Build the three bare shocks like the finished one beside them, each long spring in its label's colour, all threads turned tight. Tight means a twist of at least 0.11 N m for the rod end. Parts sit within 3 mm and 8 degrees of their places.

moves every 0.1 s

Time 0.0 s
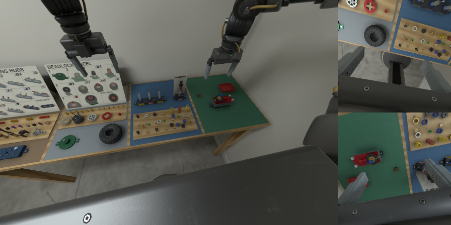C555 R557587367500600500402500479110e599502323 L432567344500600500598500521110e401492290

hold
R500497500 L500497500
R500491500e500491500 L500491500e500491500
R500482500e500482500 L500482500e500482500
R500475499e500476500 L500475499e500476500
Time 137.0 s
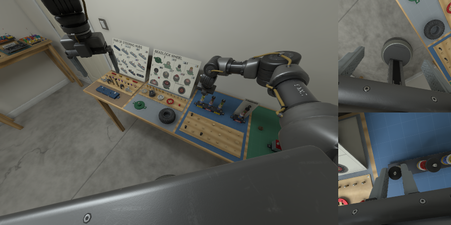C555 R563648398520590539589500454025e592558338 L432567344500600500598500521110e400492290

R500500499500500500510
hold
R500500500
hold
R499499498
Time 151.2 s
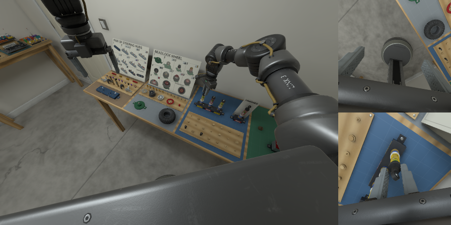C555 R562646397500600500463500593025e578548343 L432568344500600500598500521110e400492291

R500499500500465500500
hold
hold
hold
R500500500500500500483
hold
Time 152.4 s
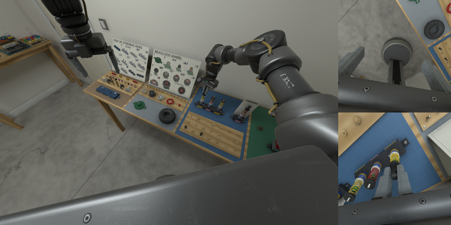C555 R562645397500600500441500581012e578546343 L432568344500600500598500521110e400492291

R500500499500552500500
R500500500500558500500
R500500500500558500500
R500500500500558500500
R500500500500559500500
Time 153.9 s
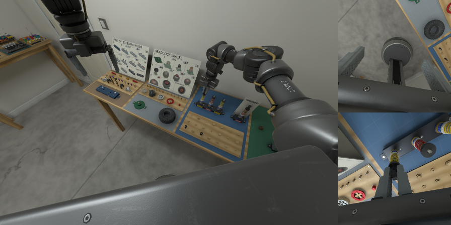C555 R562645397500600500564500423012e579556342 L432567344500600500598500521110e401492290

R500500499500559500500e499498501
R500500499500559500500
R500500499500559500500e500501500
R500500499500559500500e500499501
R500500499500558500500e500498500
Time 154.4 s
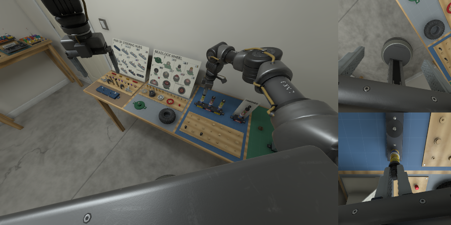C555 R562645397500600500466500406012e579557342 L432567344500600500598500521110e400492291

R500500499500559500500e500500500
R500500499500559500500e500500500
R500499499500559500500e500500500
R500499499500559500500e500500500
R500499499500558500500e500500500
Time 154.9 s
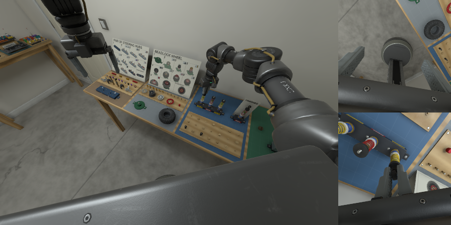C555 R562645397500600500401500483012e579557342 L432567344500600500598500521110e400492290

R500499499500559500500
R500499499500560500500e500504499
R500499499500559501500
R500499499500546501500
R500499499500525500500
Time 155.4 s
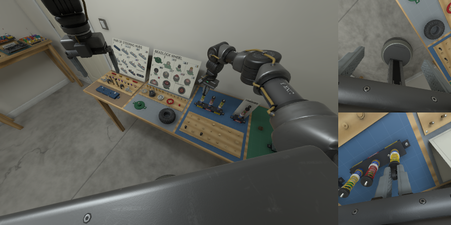C555 R562645397500600500427500569012e579559342 L432567344500600500598500521110e400492290

hold
hold
hold
R500499499500499500512
hold
hold
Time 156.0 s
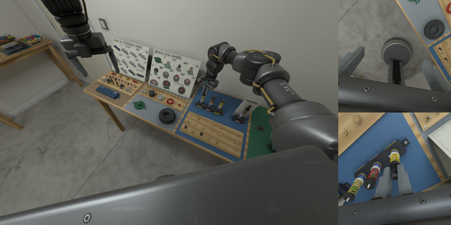C555 R562645397500600500437500577020e579559342 L432567344500600500598500521110e400492290

hold
R500500500500488500500
R500500501500465500500
R500500501500448500500
R500500500500442500500e500489501
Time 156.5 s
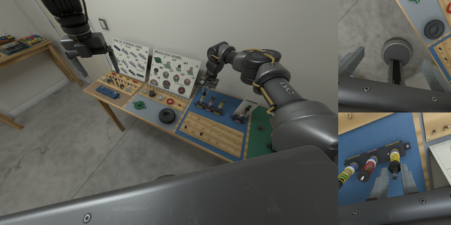C555 R562645397500600500411500545024e579558342 L432567344500600500598500521110e400492291

R500500499500441500500
R500499499500441500500
R500500499500441500500
R500499500500441500500
R500500500500442500500
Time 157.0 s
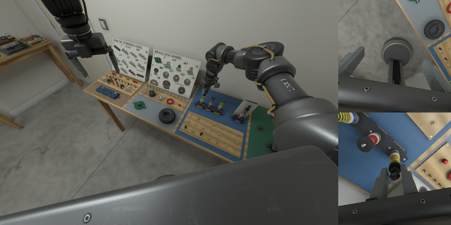C555 R562646397500600500417500445024e579553342 L432567344500600500598500521110e400492291

R499499500500442500500
R500500500500441500500
R500499500500442500500e500499499
R501500500500441500500
R500500500500441500500e501503499
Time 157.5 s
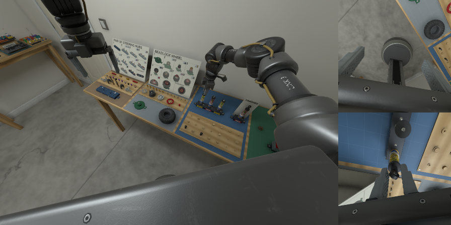C555 R562645397500600500495500400024e578550343 L432567344500600500598500521110e401492291

R500500500500442500500
R500500499500442500500e502502500
R500499500500441500500
R500500500500441500500e500501500
R500500500500441500500
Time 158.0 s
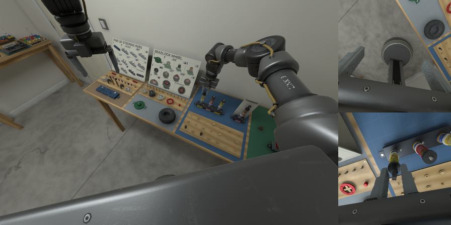C555 R562645397500600500589500455024e578549343 L432567344500600500598500521110e401492291

R500500499500442500500e501500500
R500499500500441500500e501501500
R500500500500442500500e501503500
R500501499500441500500
R500498500500441501500e501498500
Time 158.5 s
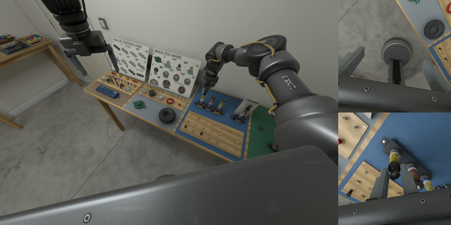C555 R562644397500600500584500554024e579549342 L432566344500600500598500521110e401491290

R500500500500441500500e500502501
R500500500500442500500e500502501
R500501499500441500500
R500499500500441500500e498493499
R500499500500441500500
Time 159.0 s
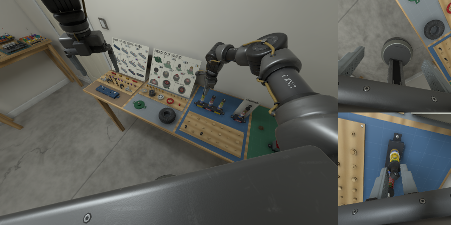C555 R562644397500600500494500600024e578548342 L432566344500600500598500521110e401492290

R500500500500441500500
R500500499500453500500
R500499500500476500500
R500500500
hold
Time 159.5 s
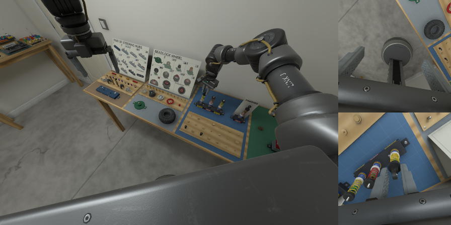C555 R562645397500600500436500577024e577545343 L432567344500600500598500521110e400492291

hold
R500500499500500500484
hold
hold
hold
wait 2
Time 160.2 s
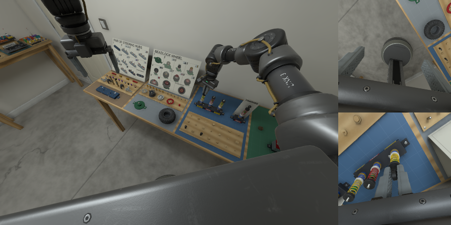C555 R562645397500600500436500577012e577545343 L432567344500600500598500521110e400492291

R500499500500513500500
R500499500500535500500
R500499500500552500500
R501499500500558500500
R501499500500559500500
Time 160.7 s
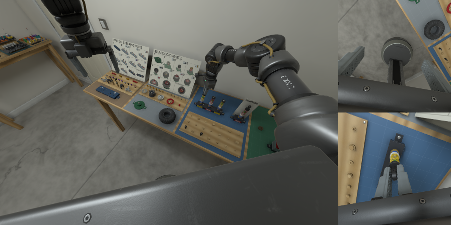C555 R562645397500600500504500600012e578549342 L432567344500600500598500521110e400492290

R501499500500559500500
R501499500500559500500
R501499499500558500500
R500499499501559500500
R500499499500559500500
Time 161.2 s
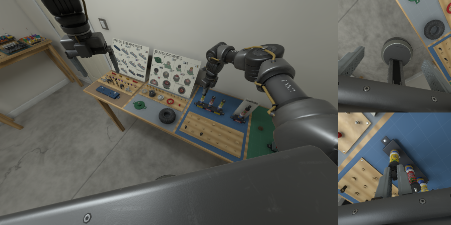C555 R562645397500600500589500546012e580555342 L432567344500600500598500521110e400492290

R500499499500559500500
R500499499500558500500e499501501
R500499499500558500500
R500499499500559500500e500499500
R500499499500559500500e500498501
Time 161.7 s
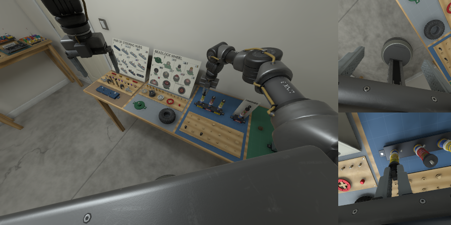C555 R562646397500600500584500446012e579557342 L432568344500600500598500521110e400492290

R500499499500558500500e500497501
R500499499500558500500
R500499499500559500500e500501500
R500499499500559500500e500498500
R500499499500559500500e499498501
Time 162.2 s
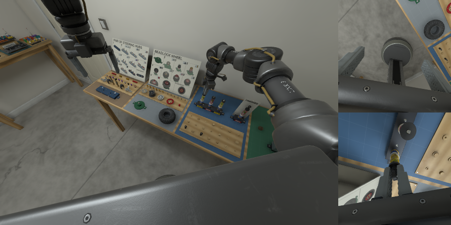C555 R562646397500600500506500400012e579556342 L432567344500600500598500521110e400492290

R500499499500559500500e500499500
R500499499500559500500
R500499499500559500500e500501500
R500499500500559500500e498498501
R500499500500559500500e498497501
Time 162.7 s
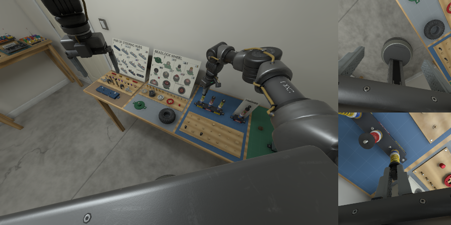C555 R562646397500600500417500445012e579557342 L432567344500600500598500521110e400492291

R500499500500558500500
R500499500500558500500e500499500
R500499500500559500500
R500499500500559500500
R500499500500560500500
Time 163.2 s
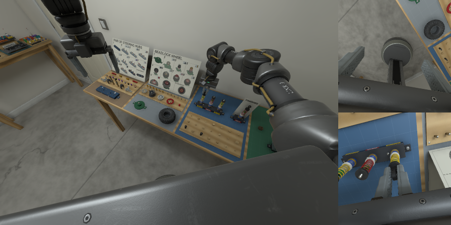C555 R562645397500600499416500554012e578558342 L432567344500600500598500521110e400492291

R500499500500546500500
R501499500501524500500
hold
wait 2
R500499500500499500512
hold
